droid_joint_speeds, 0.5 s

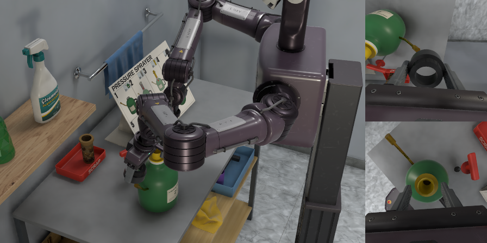R joints 99 21 -113 111 -56 -12 -46, 441 10 1010, 23 21 -95, 68 -74 0, 59. L joints 107 52 -115 120 -64 -10 138, 472 182 1053, 28 -8 -96, 30 95 0, 66. Torso joints 849. Base. Camera 77 1443 2220, 16 -79 -60, -98 -20 1

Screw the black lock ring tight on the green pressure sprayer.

[0.01, 0.64, -0.13, 0.36, 0.39, -0.02, -0.71, 0.49, -0.03, -0.53, 0.11, -0.21, -0.15, 0.24, 0.36, 0.49, 0.000, 0.000, 0.000, 0.000]
